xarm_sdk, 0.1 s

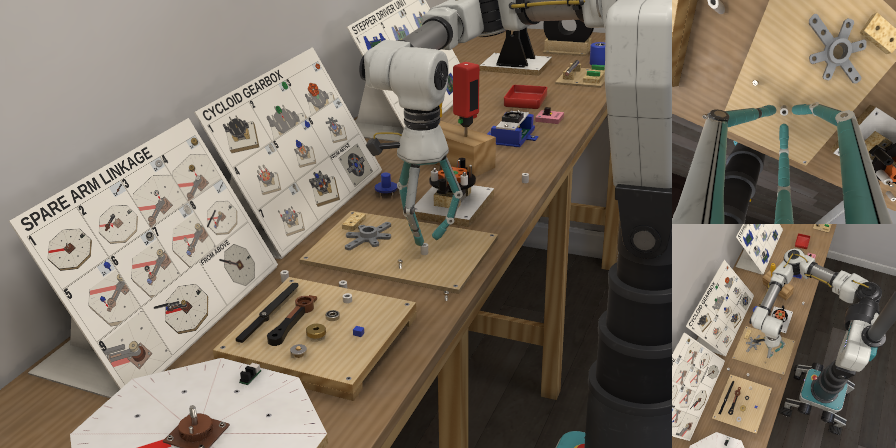R 378 27 40, 0 0 -100, 3 -100 0, 28, tips 0 -20 200, 18 10 200, -17 10 200. Camera -207 1316 770, 46 -77 -44, -88 -48 -6
arm.set_servo_cartesian([378.0, 26.7, 39.6, -179.8, -0.2, 1.8])
arm.set_gripper_position(135)
arm.move_thumb(0.0, -20.4, 199.8)
arm.move_index(17.9, 10.4, 199.7)
arm.move_middle(-17.0, 9.9, 199.9)

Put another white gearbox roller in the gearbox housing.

arm.set_servo_cartesian([378.1, 26.7, 36.6, -179.7, -0.1, 1.8])
arm.set_gripper_position(136)
arm.move_thumb(0.0, -20.1, 199.7)
arm.move_index(17.2, 9.7, 199.9)
arm.move_middle(-17.2, 10.2, 200.0)
